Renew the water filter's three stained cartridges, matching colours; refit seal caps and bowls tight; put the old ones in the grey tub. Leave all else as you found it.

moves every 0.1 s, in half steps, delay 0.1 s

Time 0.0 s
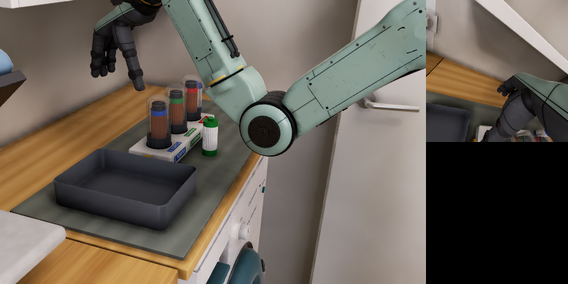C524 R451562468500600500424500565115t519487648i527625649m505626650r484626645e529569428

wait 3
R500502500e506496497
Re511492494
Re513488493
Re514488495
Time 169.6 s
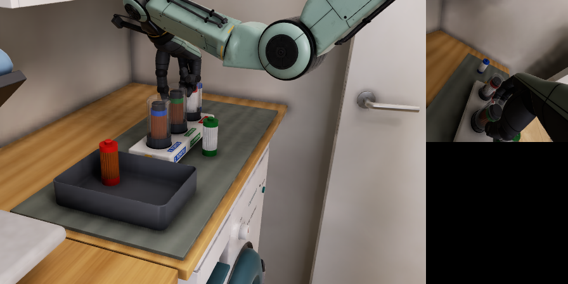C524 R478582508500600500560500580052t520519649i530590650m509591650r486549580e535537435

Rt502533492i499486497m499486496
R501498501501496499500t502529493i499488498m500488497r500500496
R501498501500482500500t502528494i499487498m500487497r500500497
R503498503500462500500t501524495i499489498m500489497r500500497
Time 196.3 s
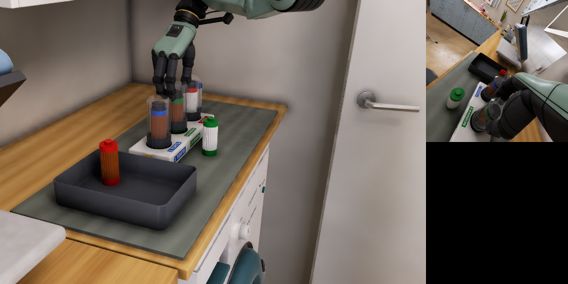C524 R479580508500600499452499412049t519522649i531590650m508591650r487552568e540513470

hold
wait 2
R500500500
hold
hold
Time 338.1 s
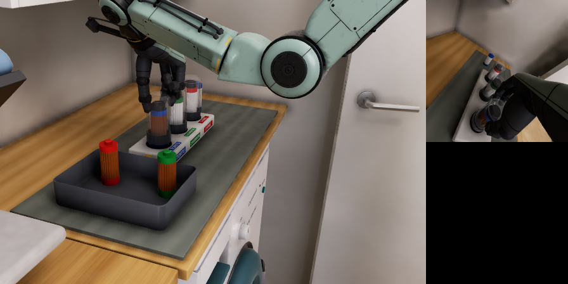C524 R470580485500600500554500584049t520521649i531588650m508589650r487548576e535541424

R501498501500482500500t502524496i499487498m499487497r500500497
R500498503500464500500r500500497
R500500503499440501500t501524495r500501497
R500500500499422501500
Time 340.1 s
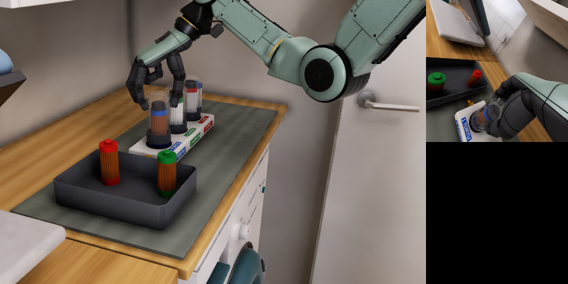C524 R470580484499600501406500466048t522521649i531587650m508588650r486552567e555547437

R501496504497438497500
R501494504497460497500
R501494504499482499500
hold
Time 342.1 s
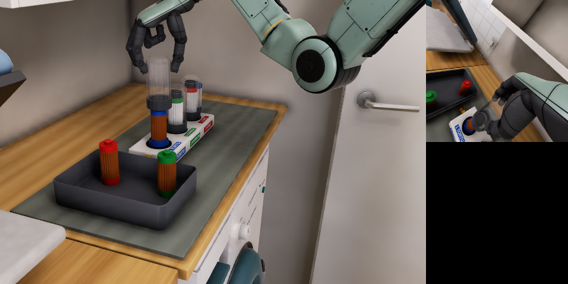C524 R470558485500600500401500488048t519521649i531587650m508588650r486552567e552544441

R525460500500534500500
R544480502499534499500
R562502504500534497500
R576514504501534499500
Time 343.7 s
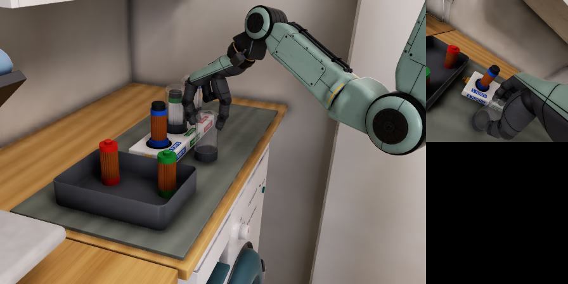C524 R498592486500600499414500551048t520521649i531587650m508588650r486552567e580560413

R500502500
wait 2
Rt501512499i499494499m500494499
Rt499500500i500499500m500499500
R500500500t500499500i500501500m500501500
hold
Ri500501500m500501500
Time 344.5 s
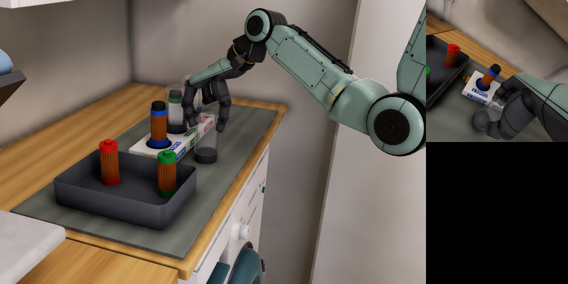C524 R498592486500600500414500551052t520518649i531588650m508589650r486552567e580560412

Rt500500499i500501500m500501500
Rt500496500i500506500m500506500r500500501
Rt500493500i500512500m500510500r500498505
Ri500509500m500508500r500498506
Rt500498500i500504500r500499506
Rt500501500r500499506
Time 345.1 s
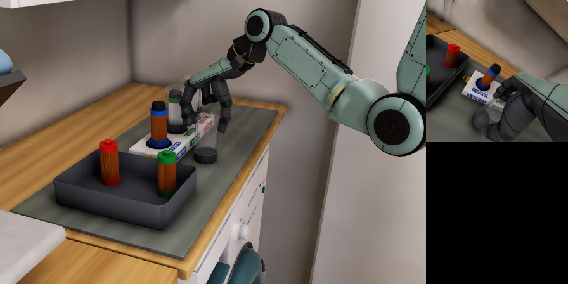C524 R498592486500600500414500551068t520512649i531599650m508599650r487550572e580560412

Rt500502500r500499506
Rr500499504
Rr500499502
R500498500
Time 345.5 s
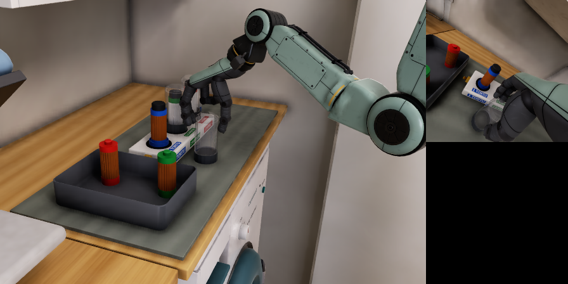C524 R498592486500600500414500551067t520513649i531599650m508599650r487549579e580560412

hold
R500490500
R500476500
R500454500
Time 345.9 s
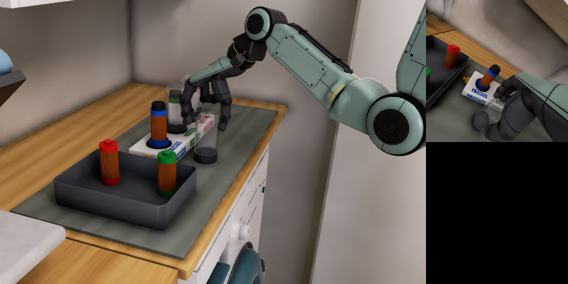C524 R498591486500600500414500551067t520513649i531599650m508599650r487548579e580560412

R497430500
R483420500500498500500
R463430500499496499500
R439452498499496499500
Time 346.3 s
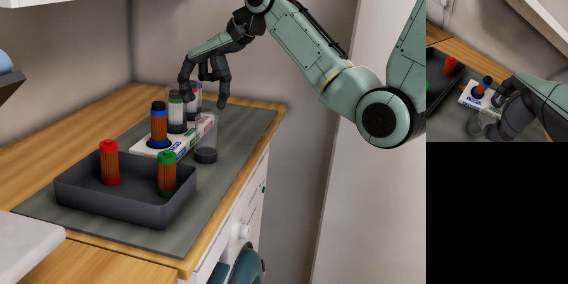C524 R496576486500600500413500550067t520513649i531599650m508599650r487548579e576559416

R418480496499496499500
R412500496500496500500
R418504496501496501500
R435502496
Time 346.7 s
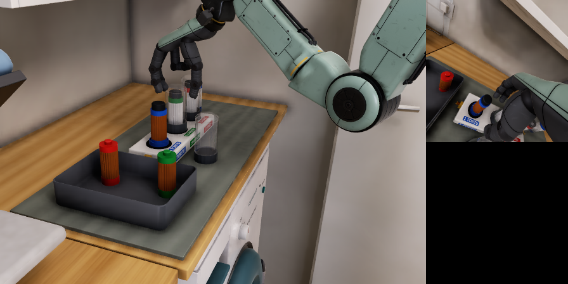C524 R479572485501600499412501547067t520513649i531599650m508599650r487548579e565555424

R456500498501498501500
R477502500
R492502500
hold
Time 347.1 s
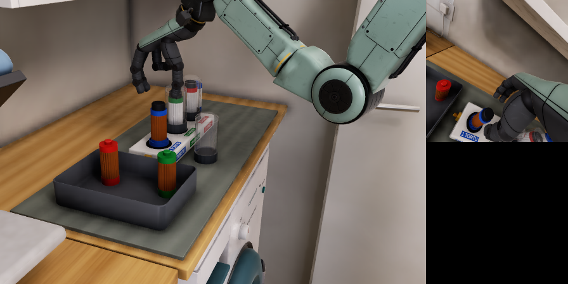C524 R470573485501600500411501546067t520513649i531599650m508599650r487548579e559552426

hold
hold
R500514500499500501500t500504500i500497500m500496500
R500530500t500507500i500493500m500493500
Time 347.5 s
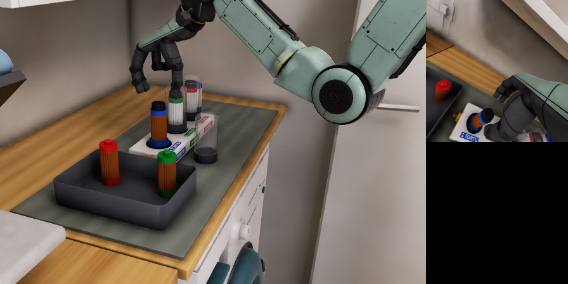C524 R470573485500600500411500546066t520514649i531599650m508599650r487548579e559553426

R500542500t500505500i500490500m500495500
R500546500t500504500i500495500m500495500
R500548500t500503500i500496500m500495500
R500542500t500503500
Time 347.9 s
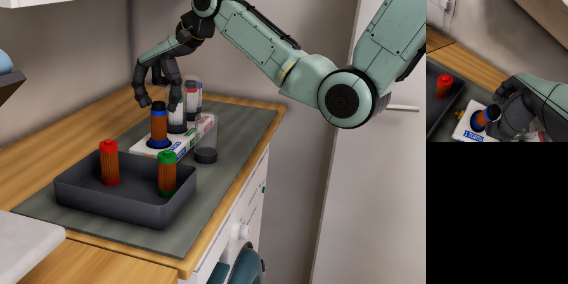C524 R470582485500600499411500546052t520520649i531590650m508592650r487548579e561554424

R500532500t500501500m500499500
R500522500t500508499i499495499m500496499r500500498
Rt500502500i500500499m501500500r500500501
Rr500500501
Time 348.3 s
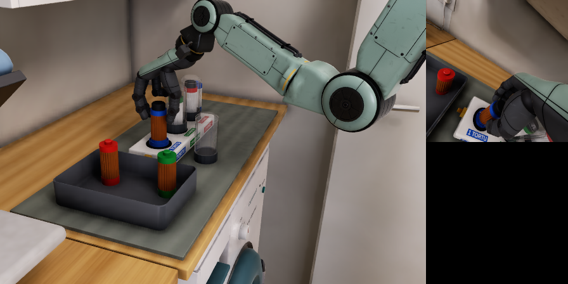C524 R470589485500600499411500546041t520526648i531586650m508587650r487548579e563555423

R500500500i500503500m500502500
hold
Rt500501500i500500501m500498500
Rt500505500i500496500m500495500
hold
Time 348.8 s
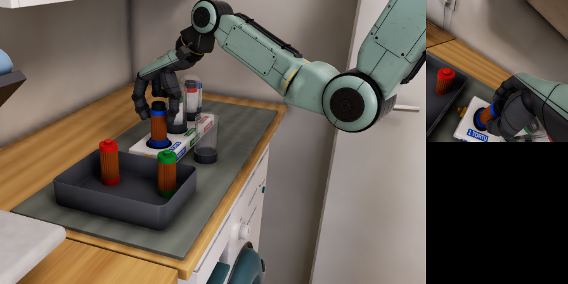C524 R470589485500600499411500546045t520524649i531589650m508588650r487548580e563555423

Rt500505500i500495500m500495500
Rt500504500i500496500m500495500
Rt500499500i500496500m500495500
Ri500495500m500495500
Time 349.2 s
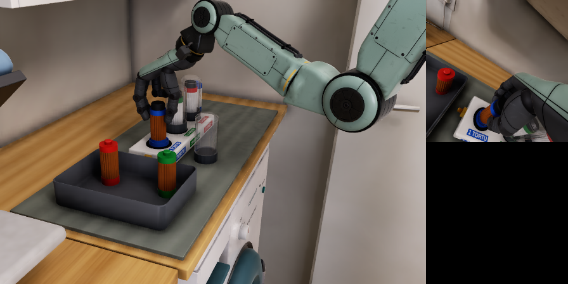C524 R470589485500600499411500546034t520530649i531583650m508582650r487548580e563555423

Ri500496500m500495500
Ri500496500m500498500
Ri500495500m500501500
Ri500498500
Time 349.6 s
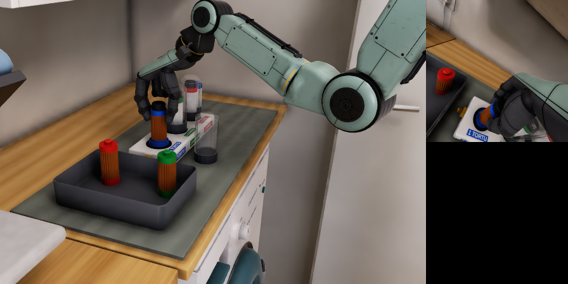C524 R470589485500600499411500546032t520527649i531578650m508577650r487548580e563555423

Rt500508499i499498499m500496499r500500499
Rt501515497i499496498m499492497r500500496
Rt501511498m500494498
R500496500t501512497i499495498r500500496
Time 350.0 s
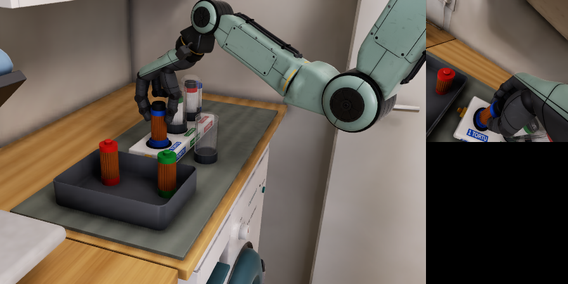C524 R470589485500600499411500546029t520529649i530577650m508577650r487548578e563555423

R500484500i499494498m500494498r500500497
R500470497i499494499r500500497
R505458479500498500500r500501497
R508454459500496500500t501513498r500501497
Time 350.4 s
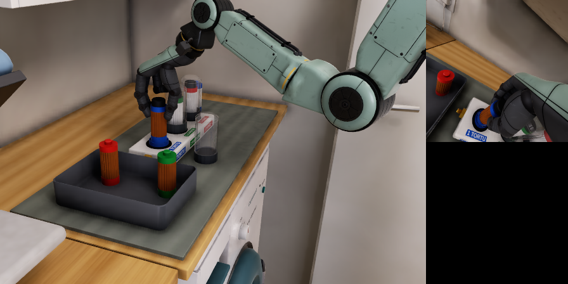C524 R470586485500600500411500546028t520529648i530577649m508576650r487548573e563554423

R508470431500494500500t501515497i499493498m499493497r500501497
R503490408500492500500t501517496i499492497m499492497r500501497
R487502401499492499500t501517496i499491497m500491497
R472504402499492499500r500501498
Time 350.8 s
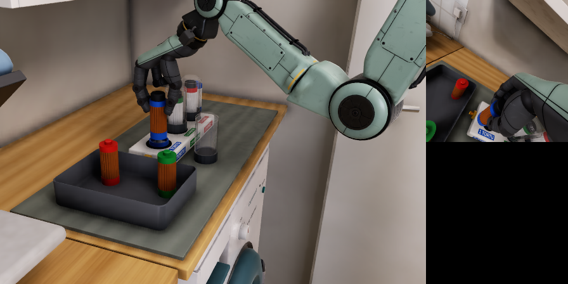C524 R471579471499600500409499542028t520530648i530577650m508576649r487550569e566557417

R459506406499492499500i499492498m500492497r500502499
R452506410499492499500
R446502416500490500500
R440502421499490501500
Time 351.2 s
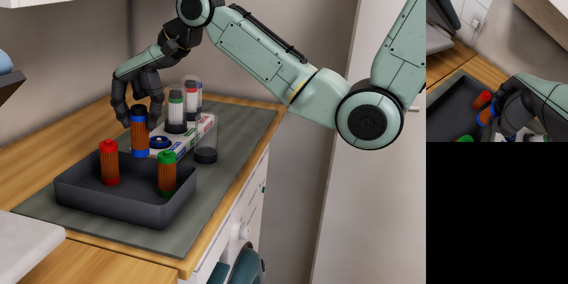C524 R463580450500600500407500537028t520530648i531577650m508576650r487552568e564557411

R433502437499492501500
R433502457499494501500
R447500474499496501500
R466500485
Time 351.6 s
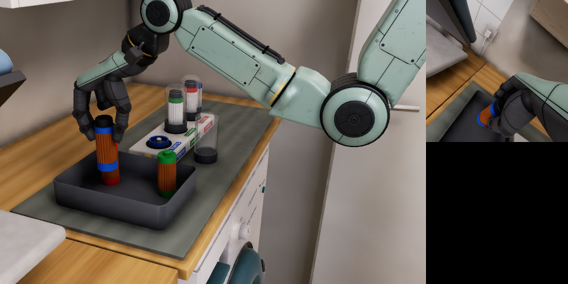C524 R449581436500600500405500531028t520530648i531577650m508576650r487552568e556555410

R486498494
hold
hold
R500500500
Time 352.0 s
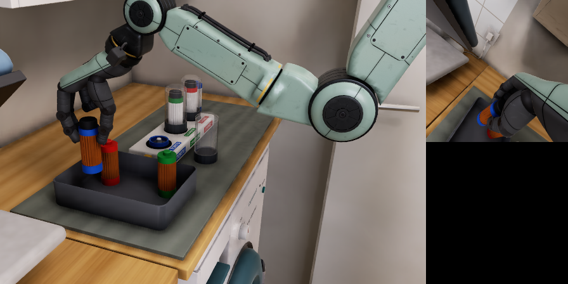C524 R444581434500600500405500531028t520530648i531577650m508576650r487552568e552553410

R499502501
R500514500
R500528500
R501542499
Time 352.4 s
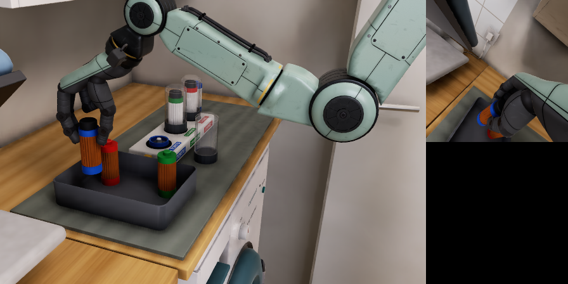C524 R444582434500600499405500531028t520530648i531577650m508576650r487552568e553553410

R500548500
R500550500
R501544501
R503532500
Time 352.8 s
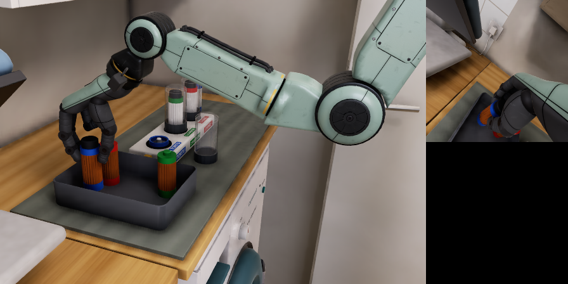C524 R444592434500600499405500531028t520530648i531577650m508576650r487552568e555554409

R501520499
R500510500
hold
hold
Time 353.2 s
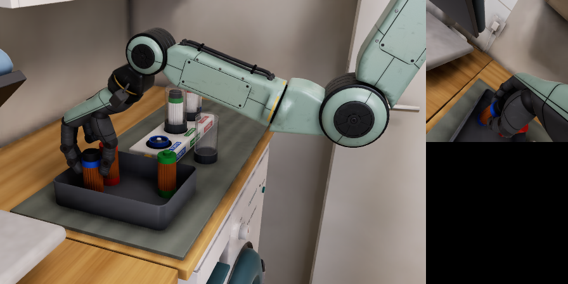C524 R444597434500600499405500531028t520530648i531577650m508576650r487552568e556555409

Rt501509499i499496499m500496499
R500500500t500499500i500499500m500499500
Ri500501500m500501500
hold
Rt500500499i500501500m500501500
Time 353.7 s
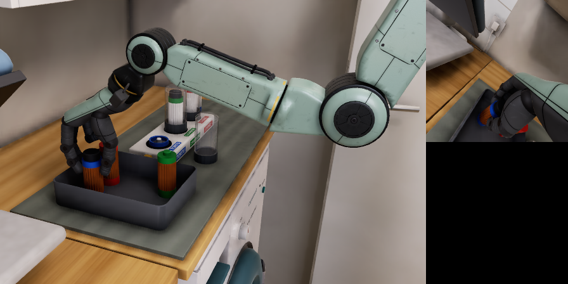C524 R444597434500600499405500531031t520527649i531578650m508577650r487552568e556555409

Ri500502500m500502500
Rt500496500i500506500m500506500r500500501
Rt500492500i500510500m500512500r500498505
Rt500494501i500509500r500497508
Rt500498500r500497508
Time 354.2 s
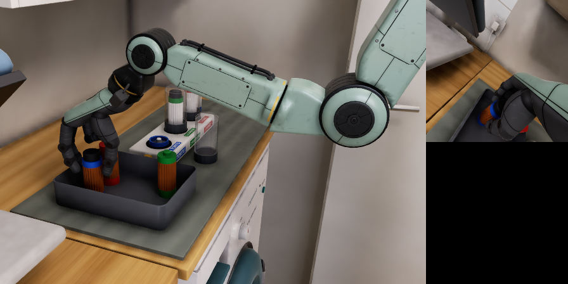C524 R444597434500600499405500531048t519521648i531588650m508589650r487550573e556555409

Rt500501500m500501500r500499506
Rt500502500r500500504
Rr500500502
hold
R500498500
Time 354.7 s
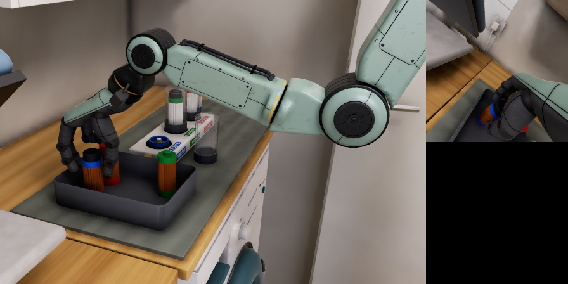C524 R444597434500600499405500531048t519522649i531590650m508590650r487549579e556555409

hold
R500488500
R500472500
R500444503
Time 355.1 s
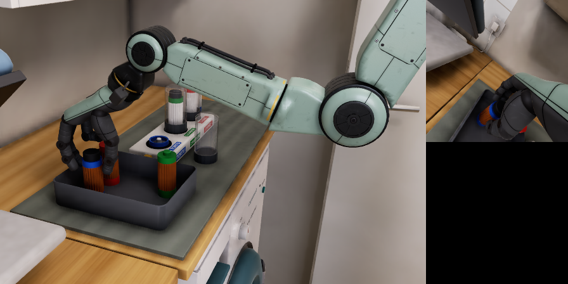C524 R444595434500600499405500531048t519522649i531590650m508590650r487548579e556555409

R503418506500504500500
R508406523500508500500
R515414550501510499500
R522432577500512497500
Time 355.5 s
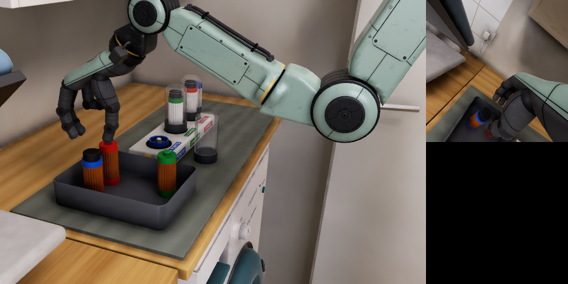C524 R445578438499600500406499534048t520522649i531590650m508590650r487548579e553553410

R529454592499514499500
R531472601500514500500
R531486604501514499500
R533494605501514499500
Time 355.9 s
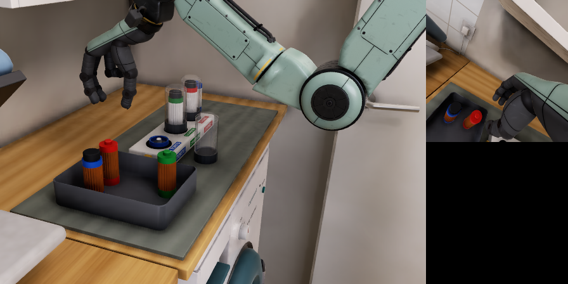C524 R451569458499600500410499544048t519522649i531590650m508590650r487548579e551552417

R533496605500514500500
R531496604500514500500
R533498605501514499500
R533498605501514499500
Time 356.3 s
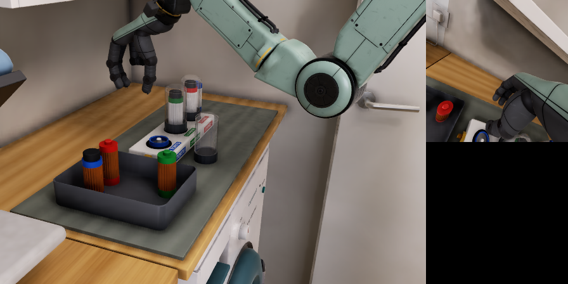C524 R459568481500600499415500553048t519522649i531590650m508590650r487548579e551550425

R533498602501514499500
R533498602501514501500
R533496605501514501500
R533496605503514500500
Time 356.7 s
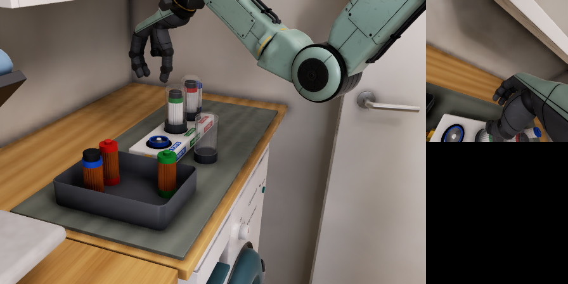C524 R467568507500600499422500562048t519522649i531590650m508590650r487548579e551545438

R531498604501514499500
R531498604501514499500
R531496604503514500500
R533496602501514501500
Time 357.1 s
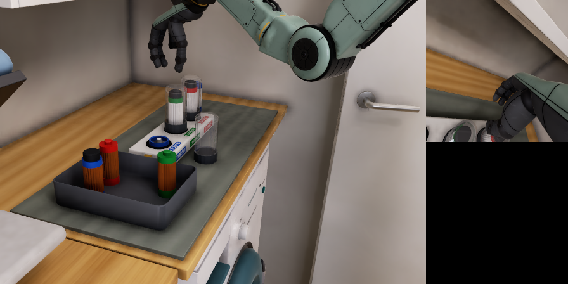C524 R474567527500600499428501569048t519522649i531590650m508590650r487548579e550540447

R534496604501514501500
R533500605503514500500
R531504604503514500500
R528512598503514500500
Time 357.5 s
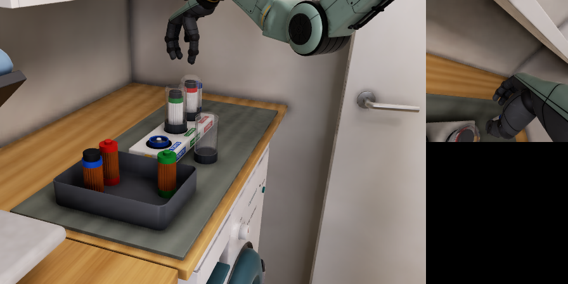C524 R481567550500600499436501576048t519522649i531590650m508590650r487548579e551532459

R527524591503512500500
R523536578503512500500
R518550558503512500500
R512558541503510500500
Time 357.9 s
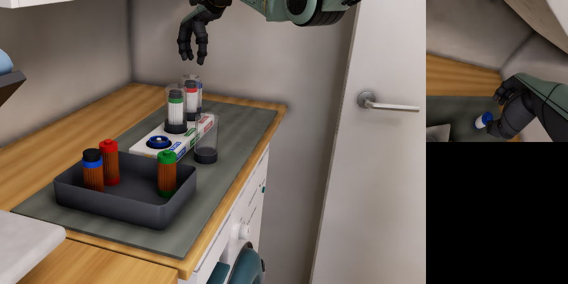C524 R487574569500600499443501582048t519522649i531590650m508590650r487548579e550520471

R504552521503508503500
R501538507
R499520499503502500500
R499506499
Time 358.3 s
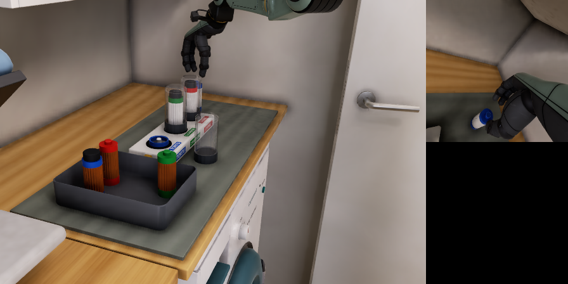C524 R489584573499600499447500585048t519522649i531590650m508590650r487548579e550514476

hold
hold
hold
R499502499
R499510499e500510500
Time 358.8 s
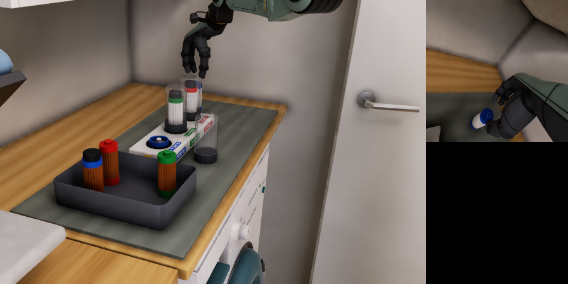C524 R489584573500600500447500585048t519522649i531590650m508590650r487548579e550514475

R500526500e500526500
R500540500e500538500
R499548501e499538501
R499550501e499538501
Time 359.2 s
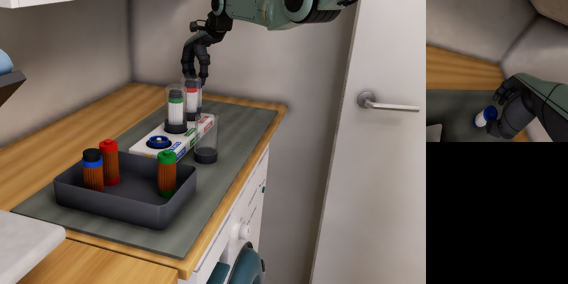C524 R489591573500600500447500585048t519522649i531590650m508590650r487548579e550519475

R500542500e500544500
R501526499e501546496
hold
hold
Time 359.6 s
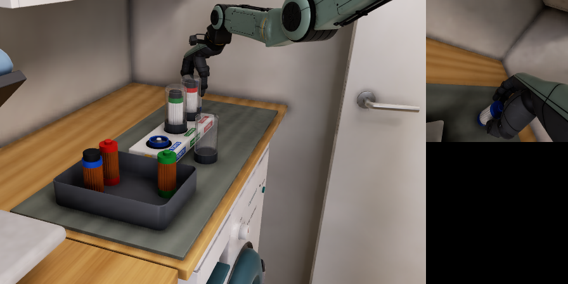C524 R489599573500600500447500585048t519522649i531590650m508590650r487548579e550528475

hold
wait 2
Rt500502500i500498500m500497500
Rt500505500i500495500m500495500
Rm500495500
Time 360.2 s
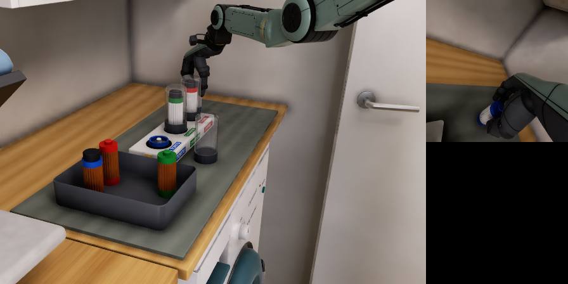C524 R489598573500600500447500585047t520523649i531589650m508589650r487548579e550529475

Rt500504500i500495500m500495500
Rt500504500i500496500m500495500
Rt500504500i500496500m500495500
Rt500504500i500496500m500495500
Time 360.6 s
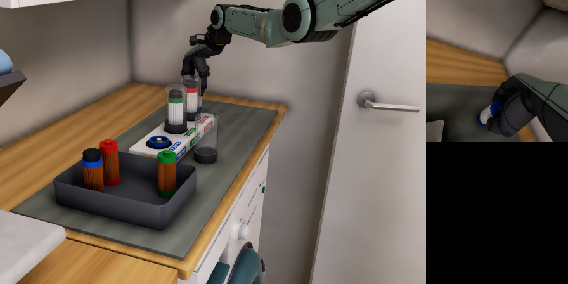C524 R489598573500600500447500585035t520528649i531583650m508582650r487548579e550529475

Rt500501500i500496500m500495500
Rt500499500i500495500m500500499
Rt500503499i500499500m500498499
Rt501511498i499498499m500496498r500500499
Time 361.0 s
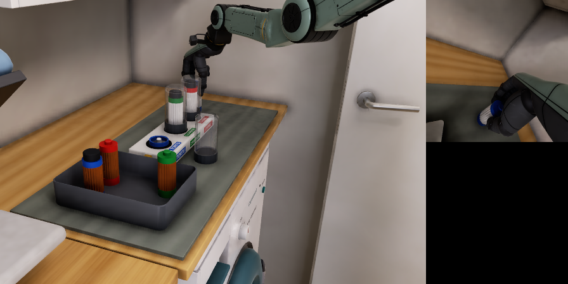C524 R489598573500600500447500585031t520528649i531578650m508578650r487548579e550529475

Rt501516496i499496498m500493498r500500496
Rt501514497
Ri499494499r500500496
Rm499492498r500500497
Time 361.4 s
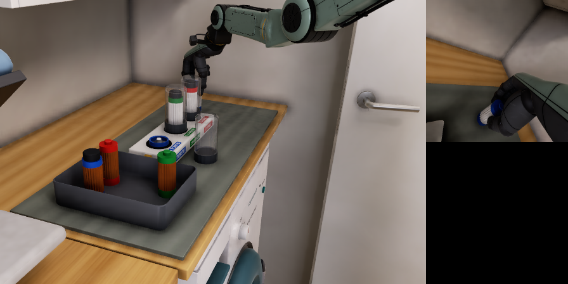C524 R489598573500600500447500585028t520531648i531579649m509578650r487549576e550529475

Rt500513497r500500497
Rt500514497r500501497
R500498500m500492497r500501497
R500488500t501515497r500501497e500486500
